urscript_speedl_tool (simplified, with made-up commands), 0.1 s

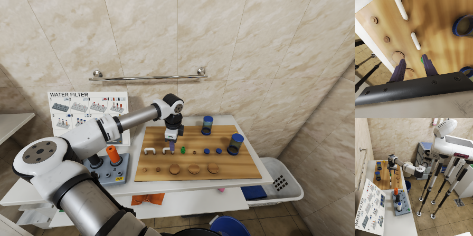R -19 500 421, -1 100 -1, 18 1 98, 44. Base. Head 20 39. Camera 1428, 0 63 78, 100 0 0

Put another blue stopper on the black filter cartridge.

speedl(in_tool([-0.249, 0.099, 0.076, -0.01, -0.07, 0.16]), a=5)
rq_move(154)
set_base([0.000, 0.000, 0.00])
set_head([0.00, 0.00])
